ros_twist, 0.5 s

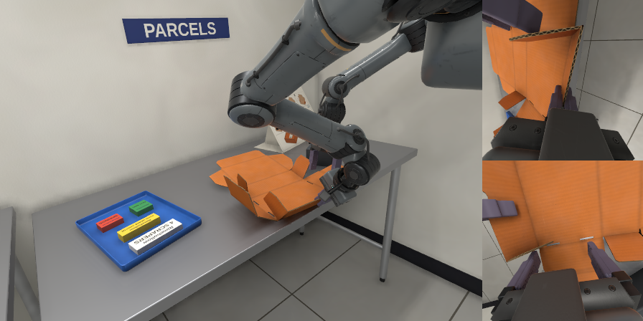R 487 -103 73, 1 17 -98, 100 -4 0, 94. L 395 2 34, 67 -3 -75, -74 2 -67, 7. Base. Camera -153 585 490, 81 -46 -36, -52 -85 -9

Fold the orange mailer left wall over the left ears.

right_twist: {linear: {x: -0.050, y: 0.068, z: -0.048}, angular: {x: 0.14, y: -0.01, z: 0.00}}
right_gripper: {position: 0.094}
left_twist: {linear: {x: 0.000, y: 0.000, z: 0.000}, angular: {x: 0.00, y: 0.00, z: 0.00}}
left_gripper: {position: 0.000}
cmd_vel: {linear: {x: 0.000, y: 0.000}, angular: {z: 0.000}}
